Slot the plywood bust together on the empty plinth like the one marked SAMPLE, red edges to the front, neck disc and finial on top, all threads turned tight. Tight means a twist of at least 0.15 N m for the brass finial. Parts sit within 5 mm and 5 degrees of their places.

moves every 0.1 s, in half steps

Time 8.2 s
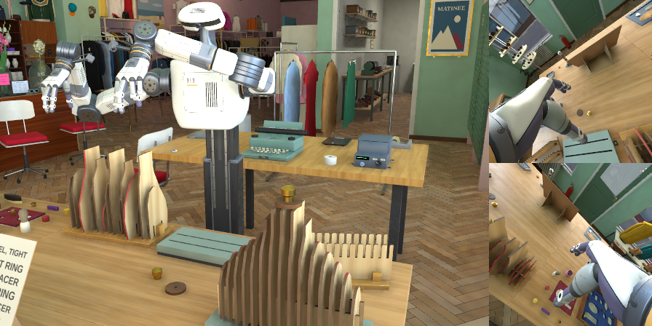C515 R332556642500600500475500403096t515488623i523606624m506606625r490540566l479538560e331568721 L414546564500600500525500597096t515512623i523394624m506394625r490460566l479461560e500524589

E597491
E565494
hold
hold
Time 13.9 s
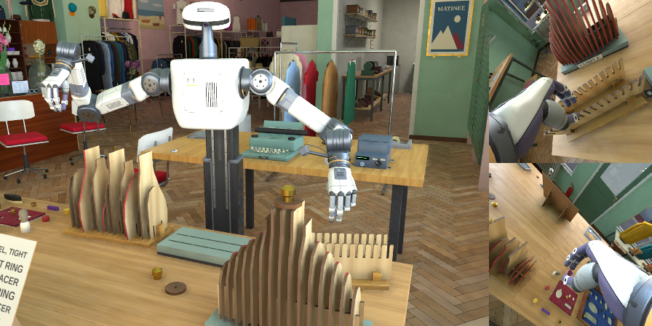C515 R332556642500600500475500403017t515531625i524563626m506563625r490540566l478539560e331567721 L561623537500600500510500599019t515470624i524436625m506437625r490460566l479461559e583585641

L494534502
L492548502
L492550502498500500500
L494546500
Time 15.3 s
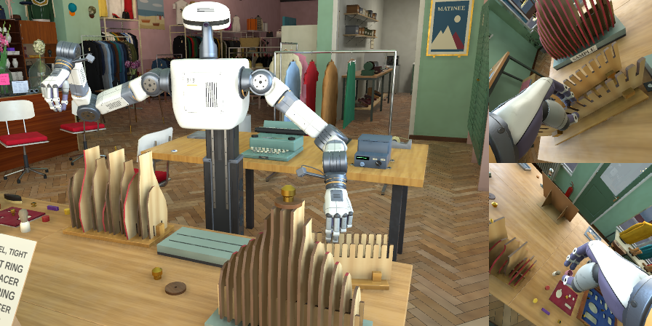C515 R332556642500600500475500403017t515531625i524563626m506563625r490540566l478539560e331567721 L559640538500600500510500599018t515470624i523437625m506437626r490460566l479461559e579591643

Lt499497500i499502500m499503499
Lt500497500i499502500m499503499
Lt500497500i499502500m499503499
Lt500496500i499502500
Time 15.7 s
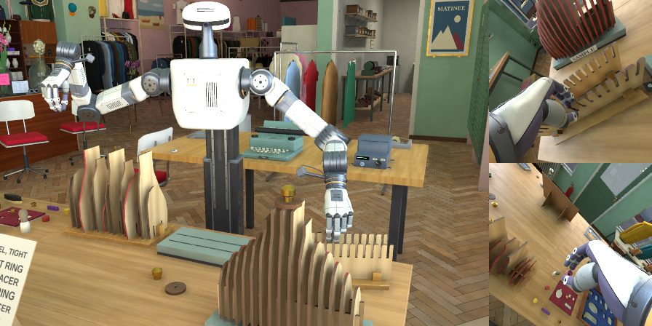C515 R332556642500600500475500403017t515531625i524563626m506563625r490540566l478539560e331567721 L559640538500600500510500599011t515466624i522439625m504441624r490460566l479461559e579591643

Lt500496500i499503500m500503500
Lt501496500m500503500
Lt501495499i500504499
Lt501494499i500504499m500504499
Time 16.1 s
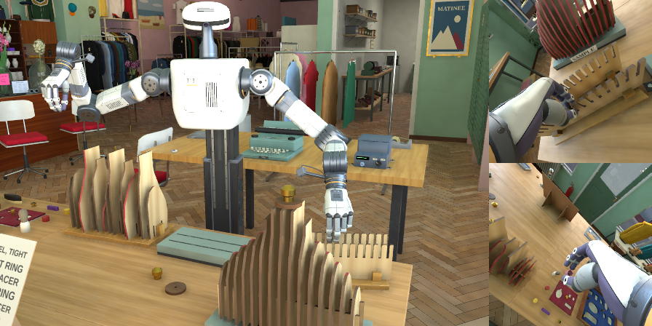C515 R332556642500600500475500403017t515531625i524563626m506563625r490540566l478539560e331567721 L559640538500600500510500599003t516462624i521443625m504444624r490460566l479461559e579591643

Lt501494499i500504499m500504498
Lt500493498i499504498
Lt500492498m501504498
Li499504498
Lt499491497i500504499
Lt499491497i501503499
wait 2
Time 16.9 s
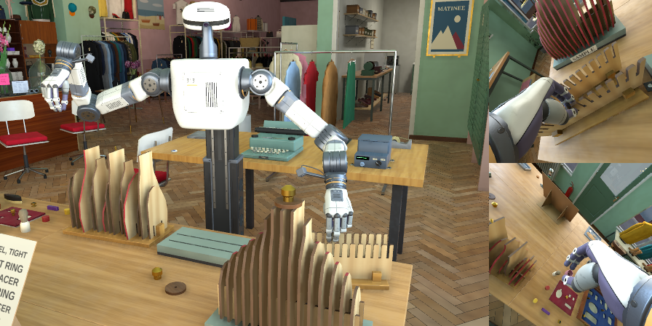C515 R332556642500600500475500403017t515531625i524563626m506563625r490540566l478539560e331567721 L559640538500600500510500599002t516460624i522444625m505444624r490460566l479461559e579591643

L500490500
L500478500
L498460500
L494448500
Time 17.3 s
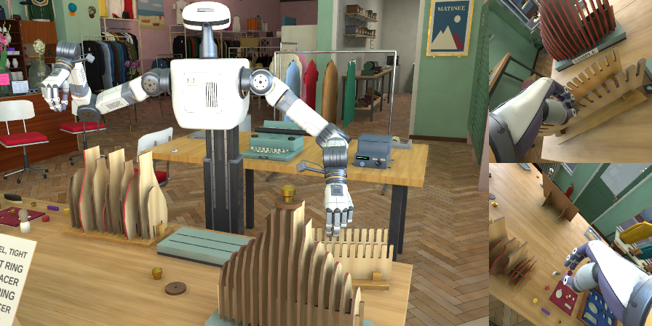C515 R332556642500600500475500403017t515531625i524563626m506563625r490540566l478539560e331567721 L559634538500600500510500599002t516460624i522444625m505444624r490460566l479461559e580590642

L486446504500502500500
L474452510498504498500
L452468518496504498500
L432480524496506498500
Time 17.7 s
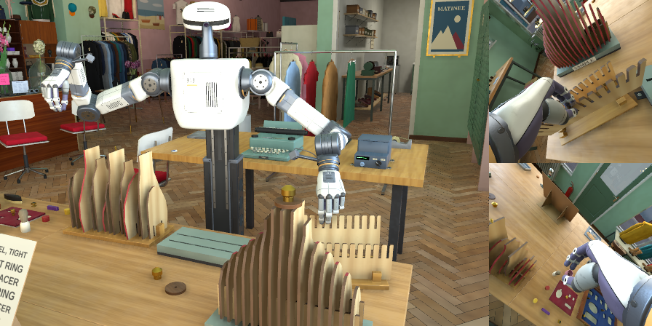C515 R332556642500600500475500403017t515531625i524563626m506563625r490540566l478539560e331567721 L552626540501600498512502599002t515460624i522444625m505444624r490460566l479461559e582588643

L414490529496508500500
L404494531494508500500
L398496533492510500500
L396494533492510498500
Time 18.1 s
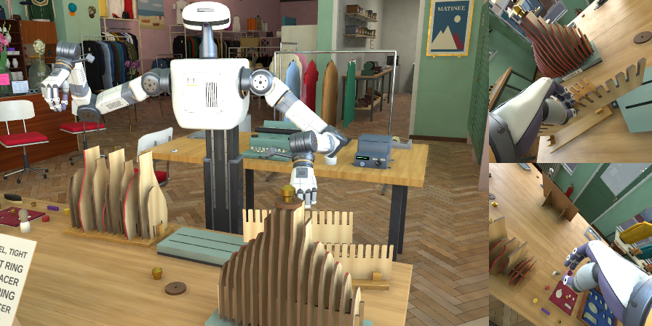C515 R332556642500600500475500403017t515531625i524563626m506563625r490540566l478539560e331567721 L533625546501600493519507598002t515460624i522444625m505444624r490460566l479461559e578592644

L396494533492512498500
L396494529492512498500
L396494529492512500500
L396494527490512500500
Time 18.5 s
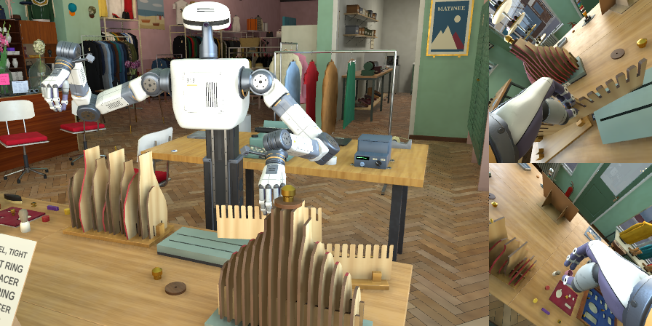C515 R332556642500600500475500403017t515531625i524563626m506563625r490540566l478539560e331567721 L512624552502599487526512596002t515460624i522444625m505444624r490460566l479461559e571599643

L400494529490512500500
L404494529492512500500
L414494527492510500500
L422494526492510500500
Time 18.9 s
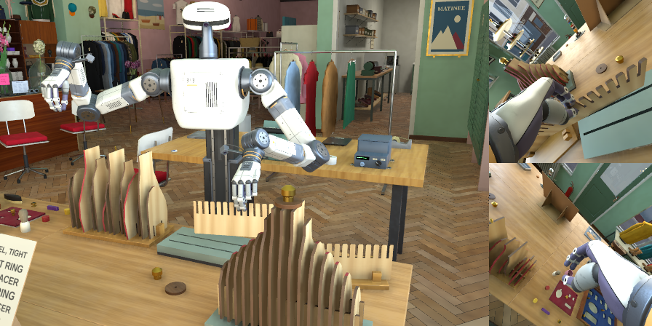C515 R332556642500600500475500403017t515531625i524563626m506563625r490540566l478539560e331567721 L493622558501598480534518592002t515460624i522444625m505444624r490460566l479461559e562605641

L428494526494508500500
L434496524494508500500
L434498524494506500500
L440502524494506500500
